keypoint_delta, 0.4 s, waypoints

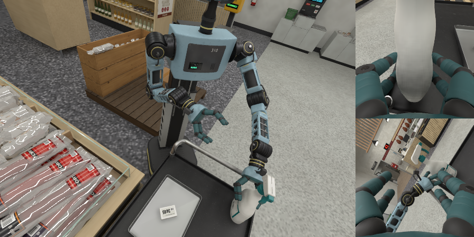R 219 455 428, 67 10 -73, -46 83 -31, 77, tips 19 -46 131, 19 47 131, -19 45 131, -19 -46 131. L 374 638 249, -34 45 -82, -93 -1 37, 48, tips 19 32 130, 19 -33 131, -19 -33 131, -19 32 131. Camera 815, 11 69 72, 99 -16 0

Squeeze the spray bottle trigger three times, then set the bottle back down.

R500500501498503498502495501t500500500i500501500m500500500r500500500 L498500500513501495487500506t500493499i500511498m500512498r500489498
